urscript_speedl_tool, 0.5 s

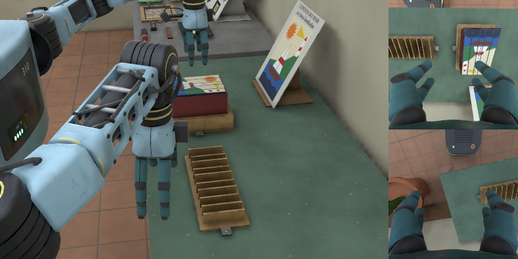R -69 482 571, 0 100 0, 6 0 100, 112, tips 19 -66 131, 19 66 131, -19 66 131, -19 -66 131. L -4 485 1132, 1 100 0, -14 0 99, 74, tips 19 45 131, 19 -45 131, -19 -45 131, -19 45 131. Base. Camera 764, -1 55 84, 100 2 0

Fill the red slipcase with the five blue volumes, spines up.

speedl(in_tool([0.000, 0.000, 0.000, 0.00, 0.00, 0.00]), a=5) # right
rq_move(0) # right
set_thumb([0.000, 0.000, 0.000]) # right
set_index([0.000, 0.000, 0.000]) # right
set_middle([0.000, 0.000, 0.000]) # right
set_ring([0.000, 0.000, 0.000]) # right
speedl(in_tool([0.001, -0.010, -0.016, 0.00, 0.00, 0.00]), a=5) # left
rq_move(85) # left
set_thumb([0.000, 0.000, 0.000]) # left
set_index([0.000, 0.000, 0.000]) # left
set_middle([0.000, 0.000, 0.000]) # left
set_ring([0.000, 0.000, 0.000]) # left
set_base([0.000, 0.000, 0.000])
